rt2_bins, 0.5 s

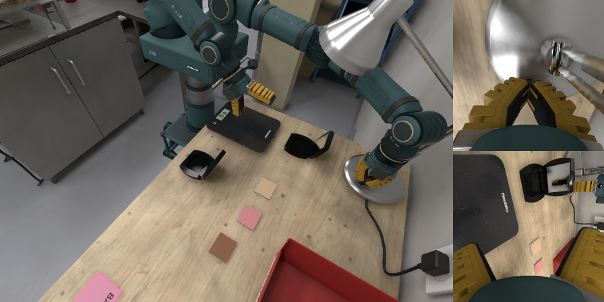R 330 441 128, 0 71 -71, 0 71 71, 87. L 325 796 46, 0 -1 -100, 14 99 -1, 0. Camera 810 615 560, -54 -30 -79, -52 85 3

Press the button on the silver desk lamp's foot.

0 128 128 128 128 128 128 2 128 128 116 128 128 128 255
